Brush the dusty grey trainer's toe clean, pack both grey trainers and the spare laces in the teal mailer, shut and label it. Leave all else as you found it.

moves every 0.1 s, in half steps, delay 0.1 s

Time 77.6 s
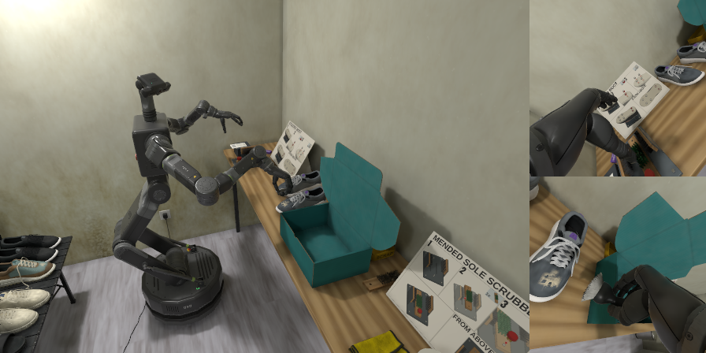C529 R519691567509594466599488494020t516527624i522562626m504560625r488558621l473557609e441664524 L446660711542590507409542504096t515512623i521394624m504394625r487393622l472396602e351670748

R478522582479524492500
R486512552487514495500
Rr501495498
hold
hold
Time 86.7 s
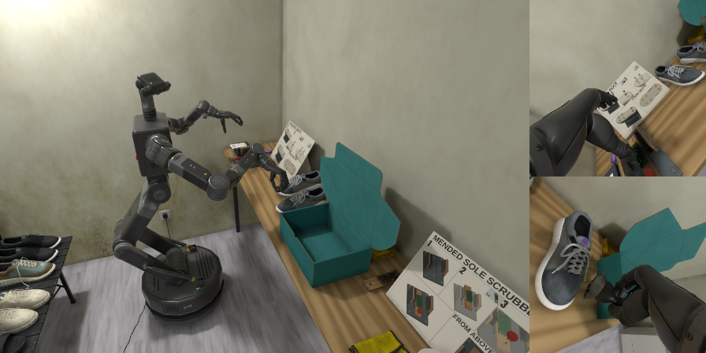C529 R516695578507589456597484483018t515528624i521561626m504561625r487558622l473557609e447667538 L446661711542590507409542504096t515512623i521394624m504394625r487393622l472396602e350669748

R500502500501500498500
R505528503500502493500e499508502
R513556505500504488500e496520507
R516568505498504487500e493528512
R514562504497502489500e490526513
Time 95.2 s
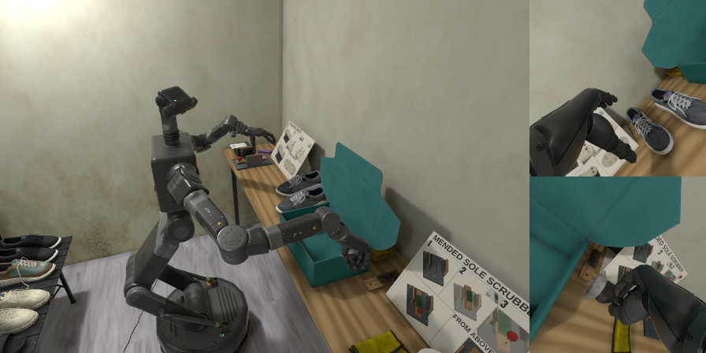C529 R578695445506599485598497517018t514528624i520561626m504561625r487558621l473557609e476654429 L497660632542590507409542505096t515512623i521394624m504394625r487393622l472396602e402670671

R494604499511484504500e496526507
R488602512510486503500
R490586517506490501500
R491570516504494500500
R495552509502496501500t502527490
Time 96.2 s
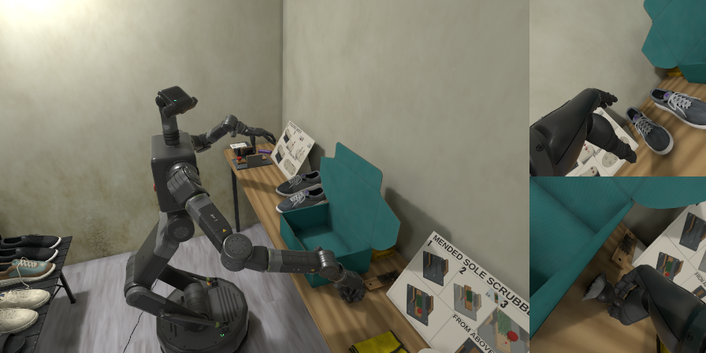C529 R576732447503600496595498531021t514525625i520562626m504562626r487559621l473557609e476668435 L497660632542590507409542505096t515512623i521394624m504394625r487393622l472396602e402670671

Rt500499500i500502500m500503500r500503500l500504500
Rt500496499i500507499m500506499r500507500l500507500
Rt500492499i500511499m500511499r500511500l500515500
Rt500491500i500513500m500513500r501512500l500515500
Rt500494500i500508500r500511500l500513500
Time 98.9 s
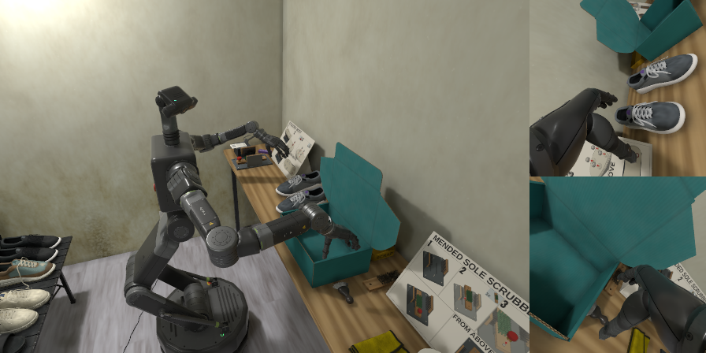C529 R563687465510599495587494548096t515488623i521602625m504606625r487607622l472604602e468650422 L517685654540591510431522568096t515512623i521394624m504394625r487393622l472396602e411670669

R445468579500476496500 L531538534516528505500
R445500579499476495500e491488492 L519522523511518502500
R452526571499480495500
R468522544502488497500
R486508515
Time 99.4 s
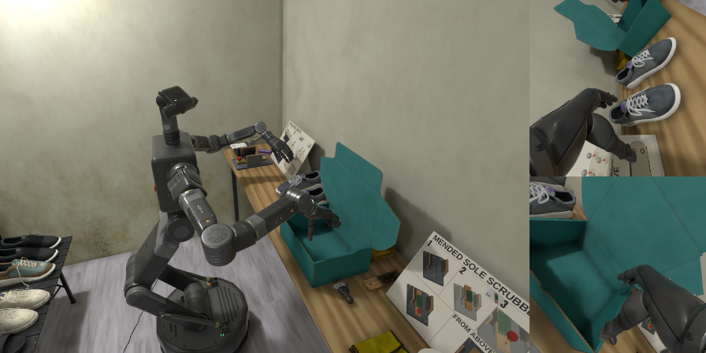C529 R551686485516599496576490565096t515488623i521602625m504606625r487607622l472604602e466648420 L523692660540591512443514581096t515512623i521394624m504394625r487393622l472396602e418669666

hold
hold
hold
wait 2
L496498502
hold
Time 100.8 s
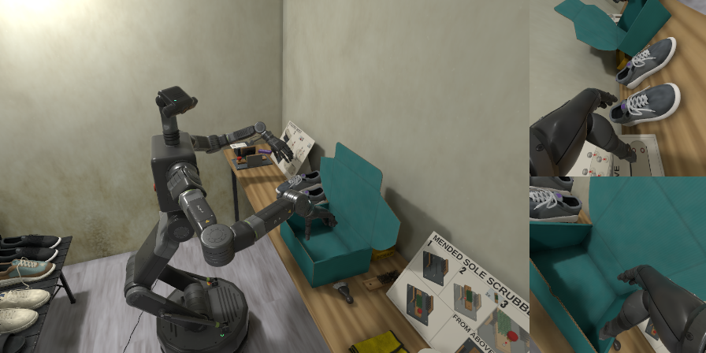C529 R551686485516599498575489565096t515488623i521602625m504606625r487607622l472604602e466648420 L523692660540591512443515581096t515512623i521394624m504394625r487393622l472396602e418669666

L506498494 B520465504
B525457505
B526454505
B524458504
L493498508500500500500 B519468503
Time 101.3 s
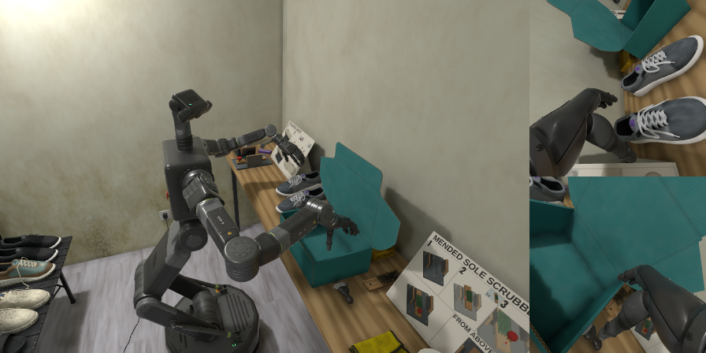C529 R571687471516599498574490566096t515488623i521602625m504606625r487607622l472604602e484647407 L540692644539591513441514580096t515512623i521394624m504394625r487393622l472396602e433669652

B511482502
hold
hold
L495498501
hold
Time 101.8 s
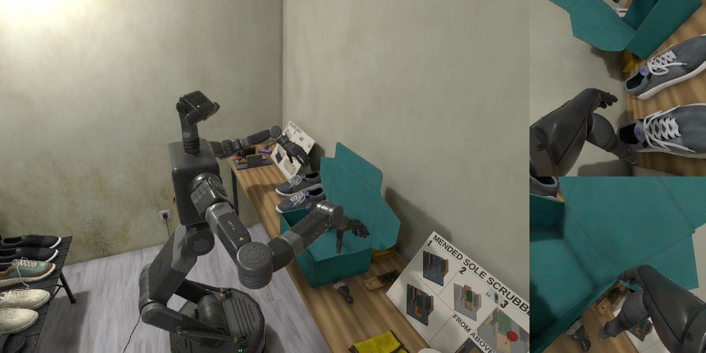C529 R575685468516599498574489567096t515488623i521602625m504606625r487607622l472604602e493647400 L544691642540591513441514579096t515512623i521394624m504394625r487393622l472396602e440669646

hold
hold
hold
hold
hold
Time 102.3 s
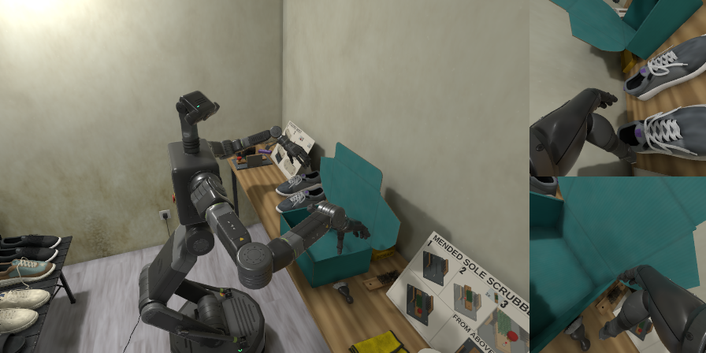C529 R576686467516599498574489567096t515488623i521602625m504606625r487607622l472604602e493648400 L545692641539591513441514580096t515512623i521394624m504394625r487393622l472396602e441669645

hold
hold
hold
hold
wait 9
R476480537499490497500 L509512508506512501500
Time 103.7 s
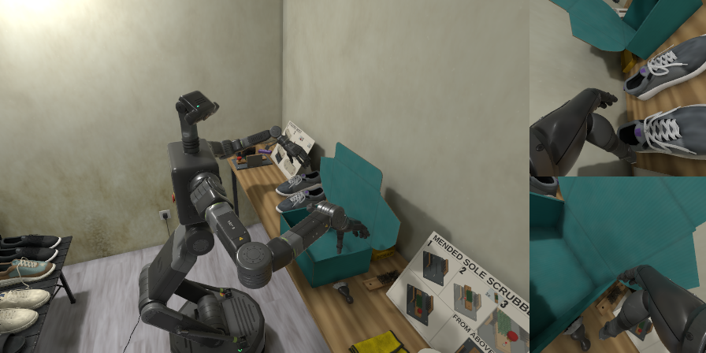C529 R576686467516599498574489567096t515488623i521602625m504606625r487607622l472604602e493648400 L545692641539591513441514580096t515512623i521394624m504394625r487393622l472396602e440669645

R452464574499478495500 L520526517510526503500
R446460593498472492500 L527532518512530503500
R449464595498472492500 L526530520512530503500
R454472598500472493500 L524530519514530504500
R457478602500472493500 L523528516512528503500
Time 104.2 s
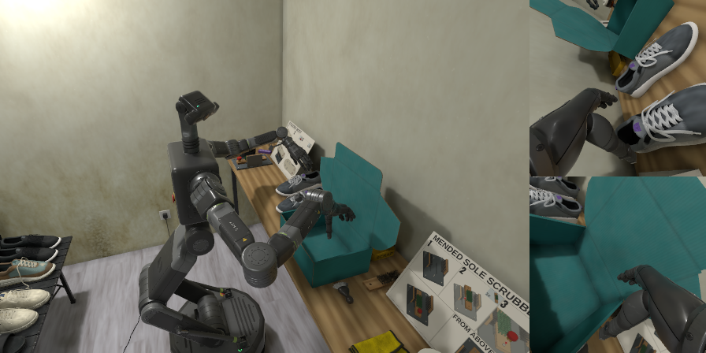C529 R566679485521598500560487579096t515488623i521602625m504606625r487607622l472604602e497651404 L550698645540591513458506591096t515512623i521394624m504394625r487393622l472396602e451667641

R460486604500472493500 L514516508508518502500
R464490606501472491500
R466496605501470491500
R468500606498470492500 L495498501
R473504609498472492500
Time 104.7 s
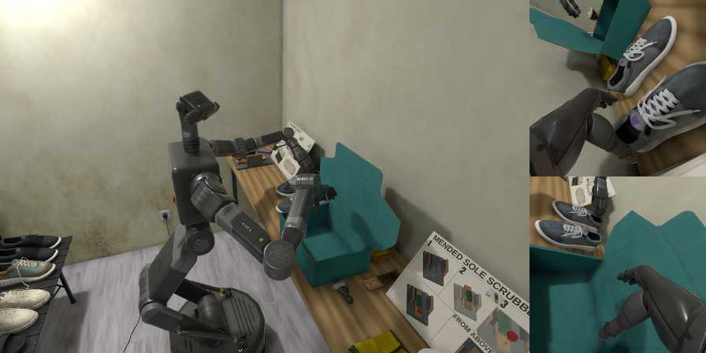C529 R557676513527596506536484592096t515488623i521602625m504606625r487607622l472604602e511661419 L553702647540591512471500596096t515512623i521394624m504394625r487393622l472396602e459664637

R477508607500472493500
R480512606501472491500e538516582
R483516606501472491500
R487520606501472491500
R490524605500474493500
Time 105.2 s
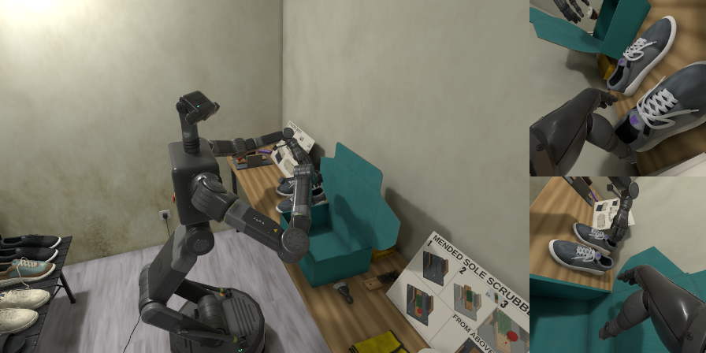C529 R552679543532594512510484598096t515488623i521602625m504606625r487607622l472604602e523667442 L553702647540591512471500596096t515512623i521394624m504394625r487393622l472396602e459664638

R493530604500474493500
R496532602500474493500
R499534601501474491500
R500538599502476492500
R505544598501476494500
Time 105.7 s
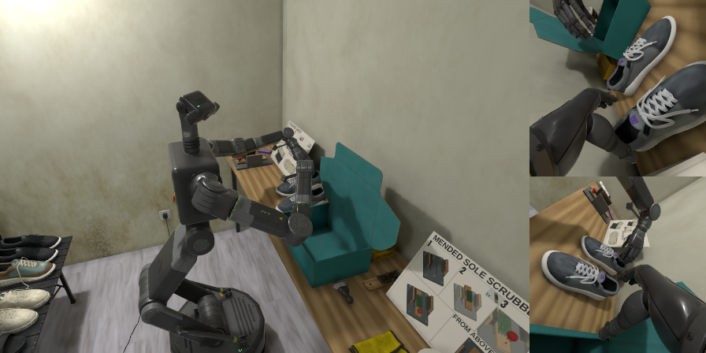C529 R551687572534592519484486598096t515488623i521602625m504606625r487607622l472604602e526670467 L553702647540591512471500596096t515512623i521394624m504394625r487393622l472396602e459664638

R510548594500478493500
R514552591500480493500
R515550582501480494500
R510530550
R505510515
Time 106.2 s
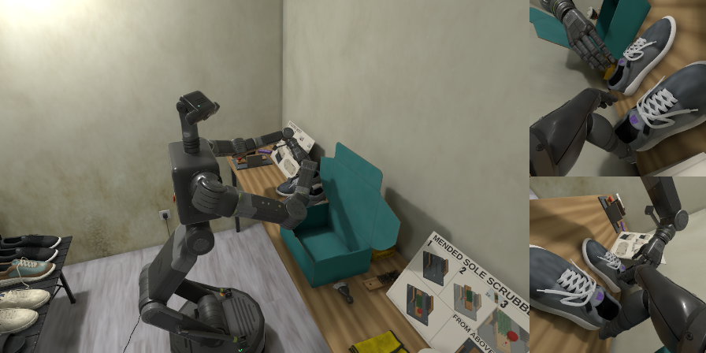C529 R553701598535590525464488592096t515488623i521602625m504606625r487607622l472604602e523670491 L553702647540591512471500596096t515512623i521394624m504394625r487393622l472396602e459664638

R502498497503500499500
hold
hold
hold
hold
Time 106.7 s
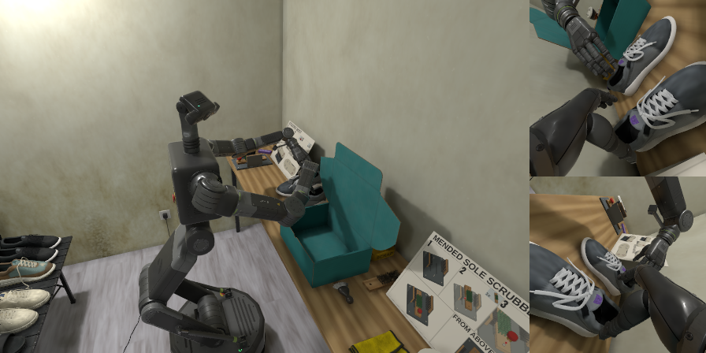C529 R554702600535590527462487592096t515488623i521602625m504606625r487607622l472604602e522670494 L553702647540591512471500596096t515512623i521394624m504394625r487393622l472396602e459664638

R500498496 L499496495
R500498493 L500496493
hold
hold
hold
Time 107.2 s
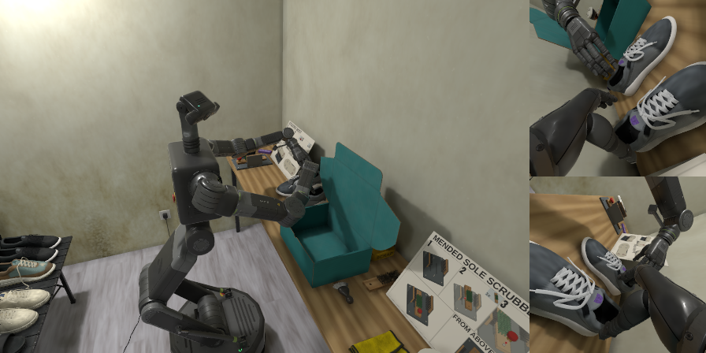C529 R554702600535590527462487592096t515488623i521602625m504606625r487607622l472604602e523671493 L553702646540591512471500596096t515512623i521394624m504394625r487393622l472396602e459664638

hold
R499498497
R499498497
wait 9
R499516497500496500500 L500516500
R498536499500492500500 L501536503
R498548499500492500500 L501548503
R501550498t500505502i500499500m500497500r500497500l500498501 L502550501t500498501i500502501m500503500r500503500l500502501
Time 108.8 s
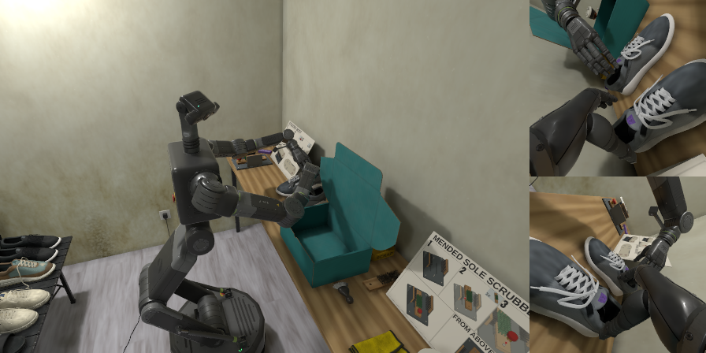C529 R554708600534590528459488590096t515488623i521602625m504606625r487607622l472604602e521673494 L554708647540591512471500596096t515512623i521394624m504394625r487393622l472396602e460666636

R499550497t500507502i500501500m500499500r500495500l500497502 L499550497t500496501m500501500r500505500l500503502
R497548498t500513503i500499500m500498500 L498548496t500481504i500509503m500505501
R497542498t500501500i500502499m500497500 L498540496t500498501i500503501m500503500
R499532497t500505501i500501500m500498500r500497500l500497501 L499530497t500489502i500506502m500503500
R498522499t501506502 L498518499t500481501i500510502m500505500r500504500l500503502
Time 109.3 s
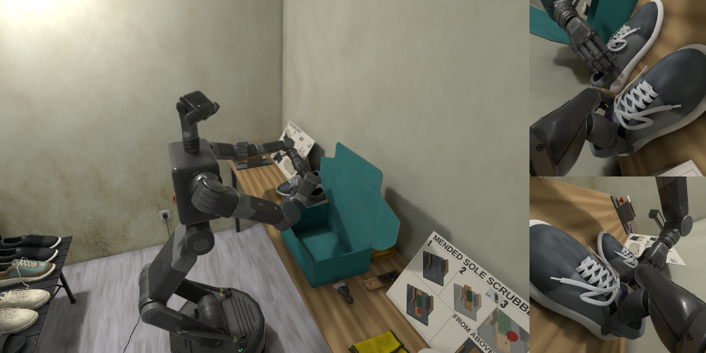C529 R554719600534590528458488590091t514494624i521597627m504603625r487602622l472601604e518677495 L554719647540591512471500596087t515501626i521400626m504398626r488398622l472399604e462669633

Rt501509502i500499500m500499500r500497500
Ri500496501 Lt501492501i500505501m500501500
Rt502508502i500495501m500498500 Lt501495500i500508502
Rt502510502i500495501m500498500l500500501 Lt502478500i500516503m500503501
Rt502511502i500494501 Lt503461496i500525502m500509500
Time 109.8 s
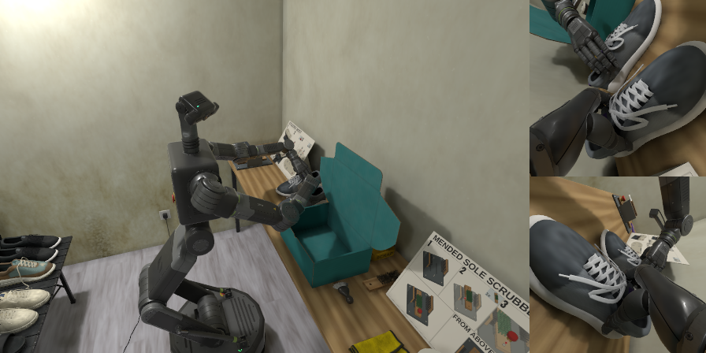C529 R554722600534590528458487590088t513497625i520599626m504601625r487599622l472599605e517678496 L554721647541591512471501596080t515496626i520401626m504401626r488402622l472402605e463669632

Rt501509501i500494502m500498501r500499500 Lm500508500
Rt501511501i500493502m500497501r500498500l501498501 Lt503459493i500527500m500508499r500503500l500503501
Rt501513501m500497500 Lt503459492m500508499r500504500
Rt501514501i500491502 Lr500507501
R499498497t501516501i500490502m500498500 L499500497i500521501m500509500r500507501
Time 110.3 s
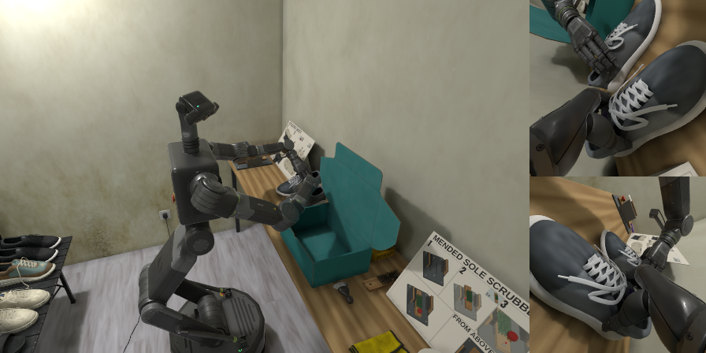C529 R554722600534590529458487590084t514498625i520598626m504598626r487597621l472597606e517678496 L554721647540591513470500595072t515493626i520407626m504406626r488403621l472404606e462669632

R499474497t501518501i501489502 L497480498
R497448498t501519501i501488501m500498500r500499500e517476491 L497458498
R485428505501504498500t501520501i500489501m500498500l500499500 L499438497
R472430509501512498500t501519500i499490501m500497500r500498500l500499501 L496438495
R448438514501522498500t502520499i499489500m500497500r500497500l500499501 L496458495
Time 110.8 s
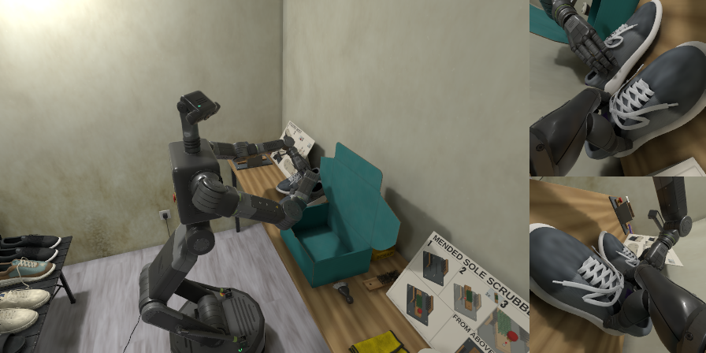C529 R554714601534590528459488590074t513504626i522592627m504595626r487596621l473596606e520675495 L554715648540591512471500596072t516493626i521407626m504407626r488404622l472405606e461668634

R432442514502532501500t502521499i499488500m500497500r500495501
R427446502502536501500t502523498i499487500m500496499r500495501l500498501
R433448484502538501500t501525497i499487500m500495499l500498501
R442448464503538499500t501527497i499486500m500494500
R451448446503538499500t501529497i499485500m500494500l500498501
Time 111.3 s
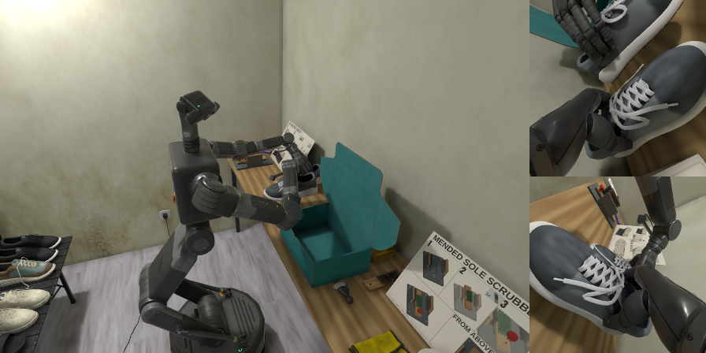C529 R538699602541589518485487598071t515505625i521590626m504593625r487595622l473593608e520675493 L554711648540591512471500596072t516493626i521407626m504407626r488404622l472405606e461667635

R455448430502538501500t500530497 Lt501460493m500508500
R461450420500538500500t500531496i500484500m501493500r501495500
R472454409500534500500 L498496496
R478458402500532500500t500533495i499483499
R486462397499528502500t500534495i499482500r500494500
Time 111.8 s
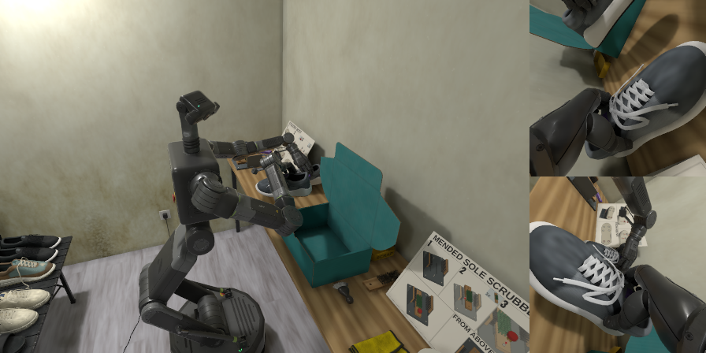C529 R527687583546589506518484597070t515505625i521590626m504592626r488595622l473592608e520678487 L554711648540591512471500596072t516493626i521407626m504407626r488404622l472405606e461667635

R490466402499524502500t500536494m500492499
R495480437497514501500i499481499
R498492476497506501500t501537493i499480499m500491499r501493501 Lt500460493
Rt501539493i499480499
hold
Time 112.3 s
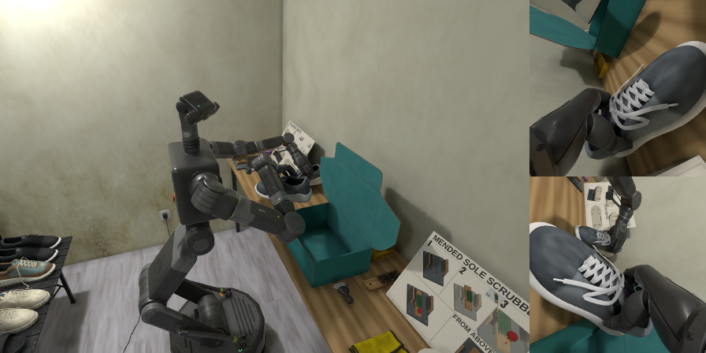C529 R525680564546589498535484592070t514506625i521589626m504592625r488595621l473592608e522678480 L554711647540591512471500596072t515493626i521407626m504407626r488404622l472405606e461667635

Rt501541492i499479499 B500499500
B496494500
Rt502543491i499477499m500490499 B488485500
B480474500
B473465499
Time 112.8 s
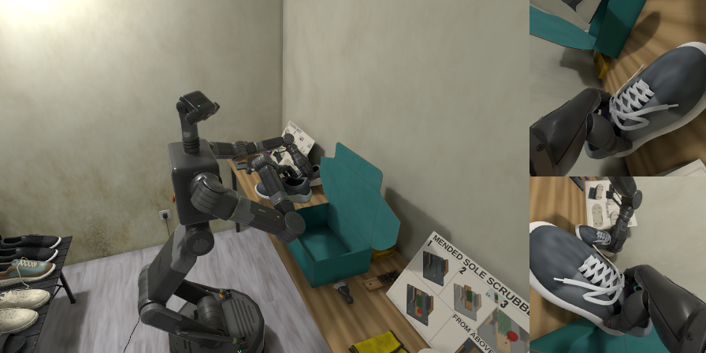C529 R524681562546589497535486593070t514506625i521590626m504592625r488595622l473592608e521678476 L553712645540591512471500596072t515494626i521407626m504407626r488404622l472405606e459667632

B467458499
B463454499
B462452500
R499498502 B464453500
B467457499
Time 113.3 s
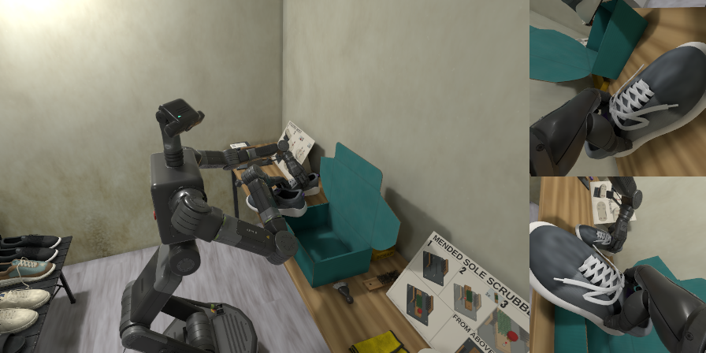C529 R515680532546589497535485592070t514506625i521590626m504592625r488595622l473592608e511678448 L544710615540591512471500596072t515493626i521407626m504407626r488404622l472405606e450667604

B471463499
B477471500
B485480500
B492490500
hold
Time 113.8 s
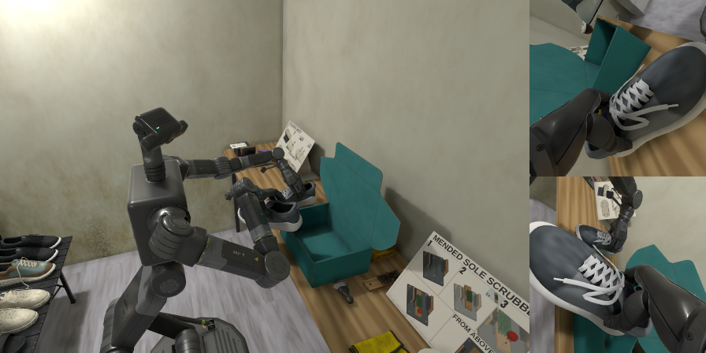C529 R508680509546589497535485592070t514506625i521590626m504592625r488595622l473592608e504678426 L537710592540591513471500596072t515493626i521407626m504407626r488404622l472405606e444666581

hold
Rt501543491i500477499
hold
hold
hold
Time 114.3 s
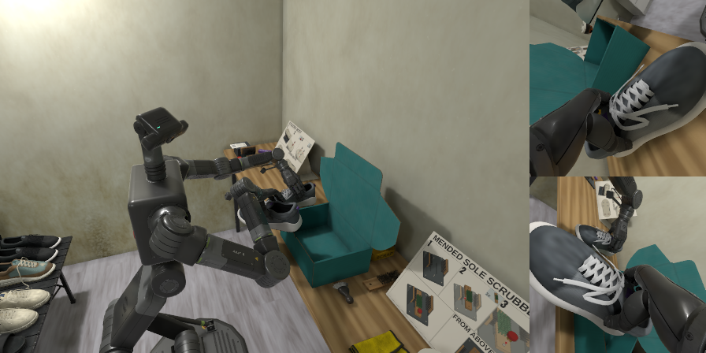C529 R508681511546589497535485593070t514506625i522590626m504592625r488595622l473592608e504678425 L537711593540591512471500596072t515493626i521407626m504407626r488404622l472405606e443667581

hold
hold
hold
hold
R540496495502516501500
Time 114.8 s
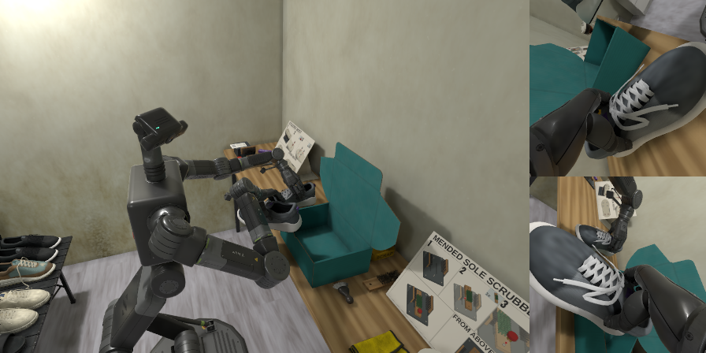C529 R507681510546589497535485592070t514506625i522590626m504592625r488595622l473592608e504678425 L537711593540591512471500596072t515493626i521407626m504407626r488404622l472405606e443667581

R582496494503530499500
R602496495503538499500
R601494497503538499500 Lt500460493i501521501
R599494497501536498500
R600494496501536498500
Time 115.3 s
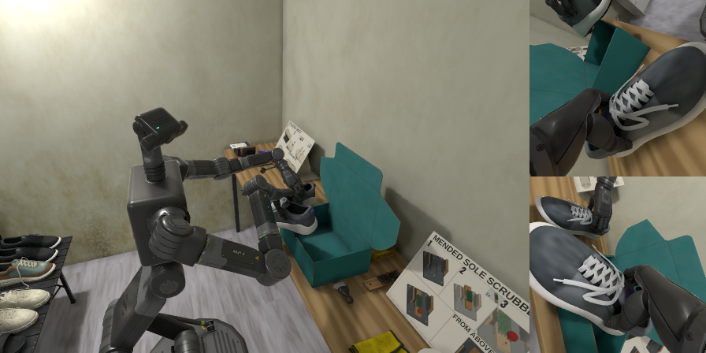C529 R527681509544589487557484581070t514506625i522590626m504592625r488595622l473592608e505676426 L537711593540591512471500596072t515494626i521407626m504407626r488404622l472405606e443667581

R598494495503538499500
R598494495504538498500e509472528
R599494497504536498500e509466533
R601494497502538497500
R601494497503536499500
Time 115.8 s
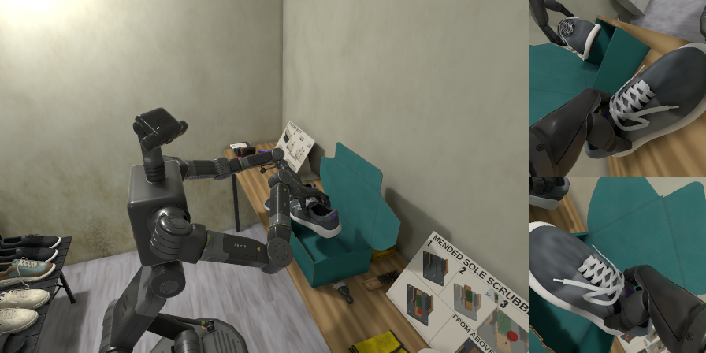C529 R554681508537589473581484557070t514506625i522590626m504592625r488595622l473592608e507669433 L537711593540591512471500596072t514494626i522408626m504407626r488404622l472405606e443667581

R593494496503534499500 Lt502460493i500520500r499506500
R558494496502522497500
R518494497
hold
hold
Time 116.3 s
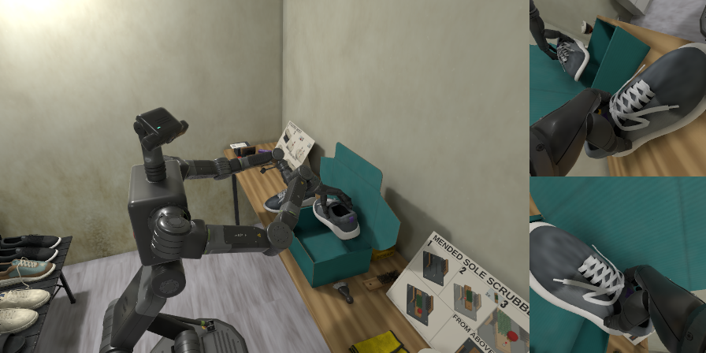C529 R572681507530589466592483536070t514506625i522590626m504592625r488595622l473592608e507662443 L537711593540591512471500596071t514493626i522408626m504407626r488404621l472405606e443667581

hold
hold
R516512493503496499500
R529530487503494499500
R528550484500494500500
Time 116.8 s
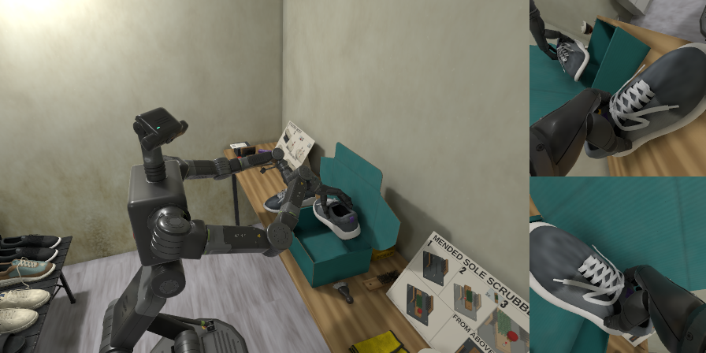C529 R574683507532589467591482538070t514506625i522590626m504592625r488595622l473592608e507663442 L537711593540591512471500596071t514493626i522408626m504407626r488404621l472405606e443667581

R515564490 Lt503460493m499509500r500507501
R506576494
R499584497
R497582498e486530501
R497576498e487524502
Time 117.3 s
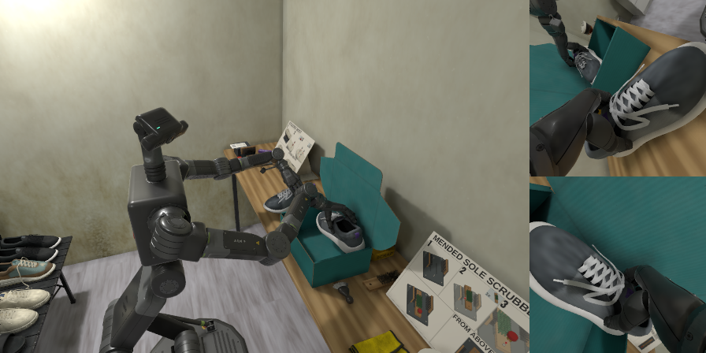C529 R578700505532589467590482540070t514506625i522590626m504592625r488595622l473592608e504670440 L537711593540591512471500596071t515494626i522408626m504407626r488404621l472405606e443667581

R499566497
R498558499t501533496i499482500m500492500r500495500
R498542499t500511500i500494500m500497500r500498500
R498530496t500499500i500501500m500501500r500501500
R497518498t500499500i500501500m500501500r500501500l500501499
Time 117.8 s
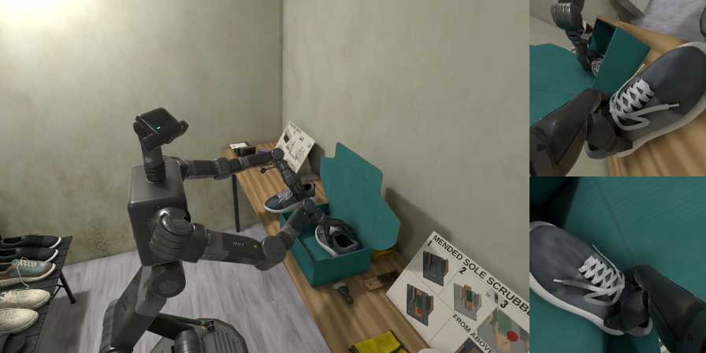C529 R578718505532589467590482540071t513505625i522590626m504592625r488595621l473592608e501676442 L537711593540591512471500596071t515494626i522408626m504407626r488404621l472405606e443667581

Rt501499500i500502500m500502500r500502500l500502499
R496504495t501499500i500501501m500502500r500502500l500504499
Rt501497500i501502501m500503500r500503500l499506498
Rt501497500m500503500
Rm500503500r500501500l500502499
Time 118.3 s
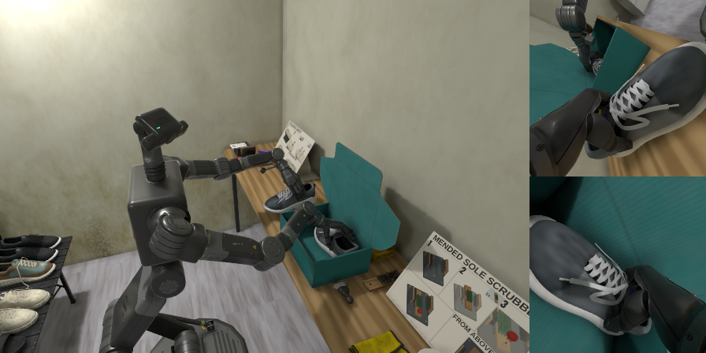C529 R578720505532589468590482540081t513501625i522597626m504597625r488600621l473595607e500677442 L537711593540591512471500596071t515494626i522408626m504407626r488404621l472405606e443667581

Rt502499500i499503499m500499500r500497500
Rt502505501i499500500r500493500l500499501
Rt502513501i499496501m500496500
Rt501519501i499491502m500495500r500497501
Rt501517500r500496501
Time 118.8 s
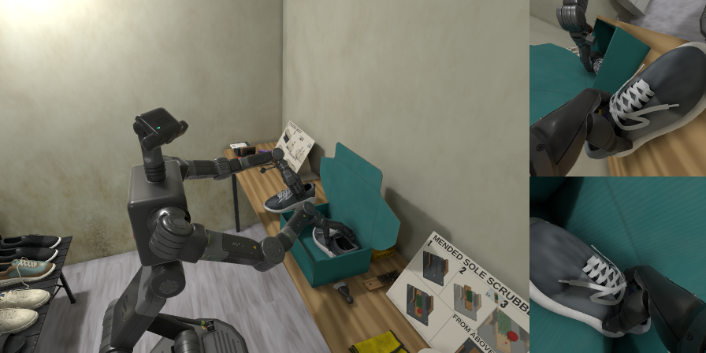C529 R578721505532589467590482540081t515501625i522598626m504596626r488598621l473594607e500677442 L537711593540591512471500596071t515494626i522408626m504407626r488404621l472405606e443667581

R498496496t501515500i499494501
Rt501514500m500498500r500497500
Rt501512500i500496500
Rt500510500i500497500m500499500r500498500
Rt500508501i500499500
R498480499t500504501i500502500m500501500r500498500 L494476494500492500500
R498454496t500503500i500502500 L490444490500476500500
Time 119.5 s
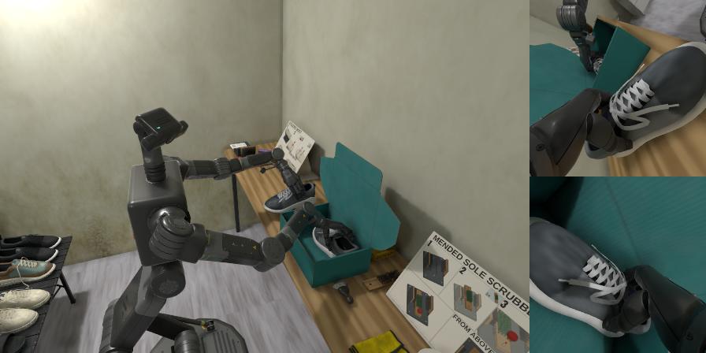C529 R578721505532589467590482540078t515502625i521596626m504595625r488598621l473593608e500677442 L537711593540591512471500596071t515494626i522408626m504407626r488404621l472405606e443667581

R496430495 L488424481500466500500
R494422494t499506500i500497500m500498500r500498500 L488422472500464500500
R489416491t500494500i500498500m500499500r500499500l499504499 L493428464500462500500
R482408487e519470483 L498440460498462499500
R479426481i500500499 L498454464498470499500
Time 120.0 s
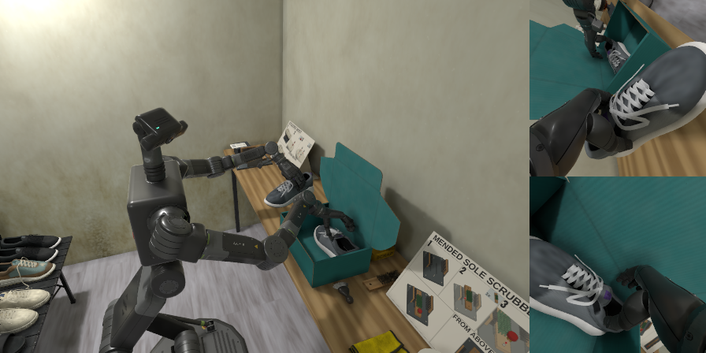C529 R576704505533589468590482540075t514505625i521595626m504595626r488596621l472594607e504673439 L534694588535591524445499584071t516494626i522408626m504407626r488404621l472405606e433667587

R487464486l500501500 L498476480
L499490495500496500500
R498498499
L499496497
hold
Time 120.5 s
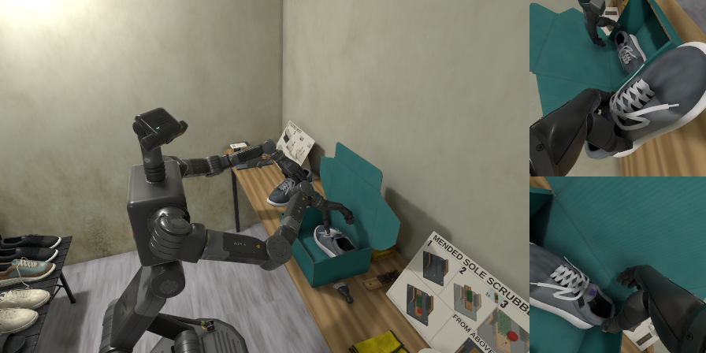C529 R574695503532589468590482540082t515498625i521595625m504595625r488596621l472596607e506670436 L534689585532590528434500575071t516494626i522408626m504407626r488404621l472405606e432667588

R498496496 L499494495
R487476479 L501470475500490500500
R473448452 L507440448500476500500
R469428434 L509426429500468500500
R476420430 L510432423500464500500t500460493i499519501m500508501
